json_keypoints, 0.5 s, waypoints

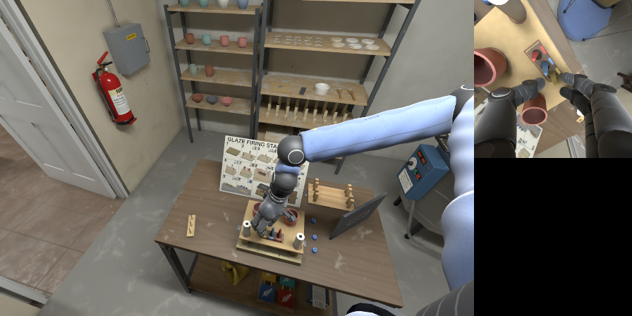R 510 -237 160, 0 14 -99, -39 91 13, 28, tips 0 -26 177, 15 24 178, -15 24 178. Base. Camera 137 -29 906, 71 -18 -68, -25 -97 0
{"arm": {"points": [510.6, -254.0, 278.4, 519.7, -258.9, 156.5, 501.0, -215.3, 162.8], "thumb": [0.0, -26.2, 176.7], "index": [15.2, 24.2, 177.8], "middle": [-15.2, 24.2, 178.0]}, "base": [0.0, 0.0, 0.000]}

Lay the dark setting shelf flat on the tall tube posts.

{"arm": {"points": [502.6, -322.4, 337.1, 540.3, -352.6, 208.8, 469.7, -242.8, 230.4], "thumb": [0.0, -68.2, 176.9], "index": [15.2, 66.9, 178.3], "middle": [-15.2, 66.9, 178.2]}}
